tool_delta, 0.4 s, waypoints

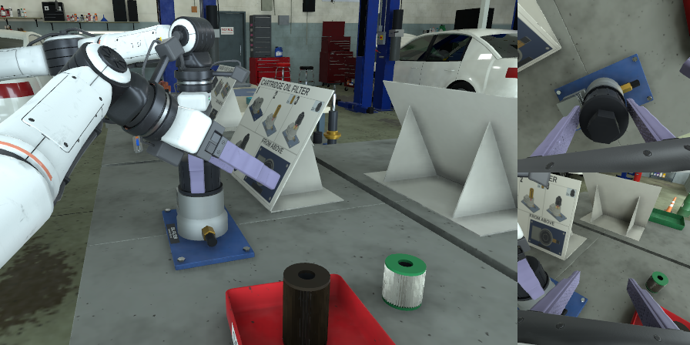R -19 183 588, 63 58 53, 64 0 -77, 92. L -115 243 737, 0 100 1, 5 1 -100, 89. Camera 361, 0 30 95, 100 1 0

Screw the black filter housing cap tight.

L500500500500500411500
